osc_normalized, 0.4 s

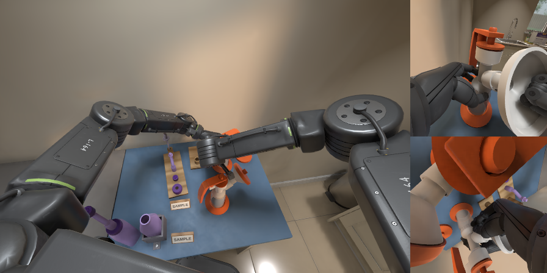R 474 47 141, 73 -42 -54, -15 67 -73, 0, tips 11 36 103, 20 42 105, 5 44 106, -8 35 51, -18 34 46. L 530 50 100, -52 -55 -65, -68 73 -8, 35, tips 16 -24 103, 25 -74 105, 2 -70 106, -8 -36 47, -18 -35 43. Base. Camera 127 20 660, 64 16 -76, 24 -97 0

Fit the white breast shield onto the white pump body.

[-0.100, 0.036, 0.025, 0.000, 0.000, 0.000, 0.23, -0.003, -0.091, 0.002, 0.000, 0.101, -0.003, -0.003, 0.114, -0.001, -0.003, 0.001, 0.015, -0.001, 0.000, 0.007, 0.022, -0.026, -0.002, 0.000, 0.000, 0.000, 0.50, 0.000, 0.000, 0.000, 0.000, 0.000, 0.000, 0.000, 0.000, 0.000, 0.000, 0.000, 0.000, 0.000, 0.000, 0.000, 0.000, 0.000, 0.000]
